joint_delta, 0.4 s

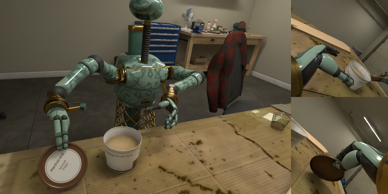R joints 132 25 -36 60 -66 47 67, 578 -430 104, 72 0 -69, 69 0 72, 0, tips 13 29 104, 17 40 104, 5 40 105. L joints 104 6 80 82 20 38 -6, 529 -145 111, 31 -94 -17, -95 -31 0, 81, tips 12 10 103, 18 -89 104, 3 -89 105. Torso joints 417. Camera 975 -398 433, -81 38 -44, 38 92 9

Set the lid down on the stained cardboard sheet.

R545515490667552564348500t501512496i499492496m500494497 L499499499496500498500500t500500500i500500500m500500500
